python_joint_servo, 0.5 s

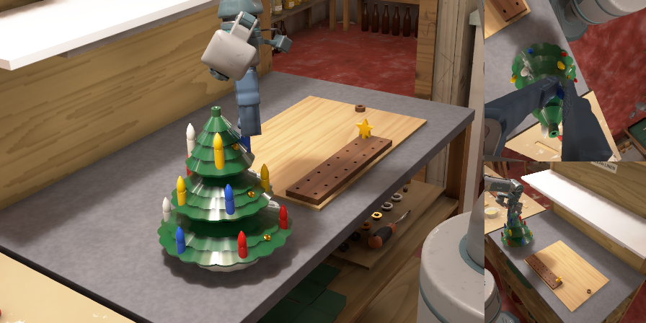R joints -31 9 106 13 73 -33, 369 269 237, -22 12 -97, -83 49 25, 13. Torso joints 163. Camera -447 891 690, 72 -53 -45, -61 -79 -6
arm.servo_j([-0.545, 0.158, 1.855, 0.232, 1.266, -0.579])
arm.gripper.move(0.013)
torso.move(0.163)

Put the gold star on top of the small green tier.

arm.servo_j([-0.547, 0.151, 1.843, 0.230, 1.284, -0.572])
arm.gripper.move(0.028)
